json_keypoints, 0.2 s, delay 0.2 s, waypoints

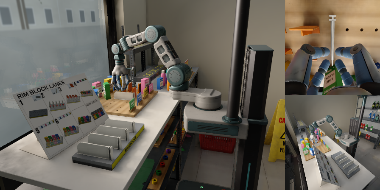R 634 -124 972, 0 0 -100, 72 70 0, 26, tips 0 -22 157, 23 0 157, 0 22 157, -23 0 157. Base. Camera 5 1202 1395, 32 -89 -31, -94 -33 -4
{"arm": {"points": [634.2, -123.8, 1092.3, 618.2, -139.4, 972.2, 650.8, -107.7, 972.4], "thumb": [0.0, -22.4, 157.5], "index": [22.8, 0.0, 157.3], "middle": [0.0, 22.2, 157.0], "ring": [-22.7, 0.0, 157.0]}, "base": [0.0, 0.0, 0.000]}

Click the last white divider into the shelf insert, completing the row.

{"arm": {"points": [634.7, -122.7, 1087.3, 618.9, -138.4, 967.2, 651.5, -106.7, 967.4], "index": [22.6, 0.0, 157.3], "middle": [0.0, 22.6, 157.0], "ring": [-22.9, 0.0, 157.0]}, "base": [0.1, 0.0, -0.001]}
